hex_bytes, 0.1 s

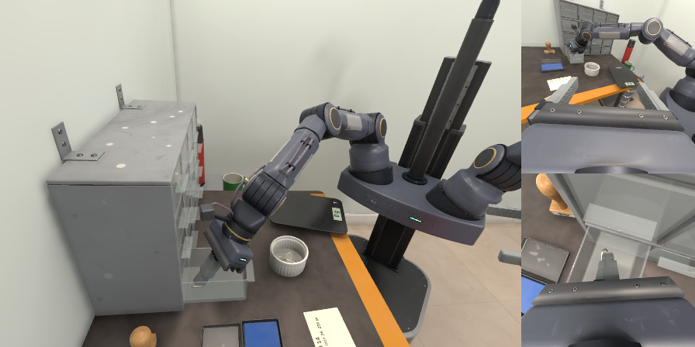R -85 477 371, -52 80 -30, -50 0 87, 0. L 453 290 360, -87 21 45, 43 -13 89, 110. Camera 1256, 4 50 87, 100 -8 0

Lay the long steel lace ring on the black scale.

7B88057D17E27D6828FFF800800800800800800000
